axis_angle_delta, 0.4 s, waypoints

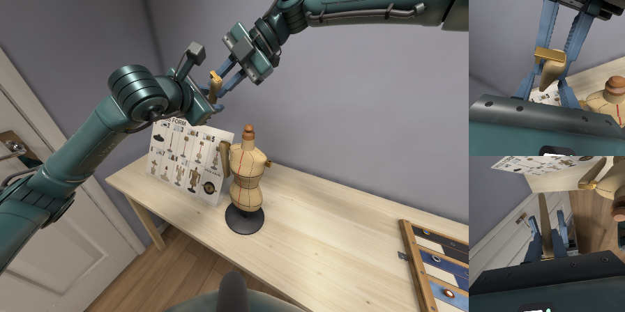R 523 37 454, 2 74 -68, -50 -58 -64, 21. L 541 52 419, 86 -40 -32, -51 -60 -62, 46. Base. Camera 116 -1 558, 80 0 -60, -1 -100 0

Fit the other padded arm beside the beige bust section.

right position: 0.0 0.0 0.0; gripper: 1.4
left position: 0.6 -0.3 -0.2; rotation: -0.67 -0.74 0.00 0.1
base: 0.0 0.0 0.0
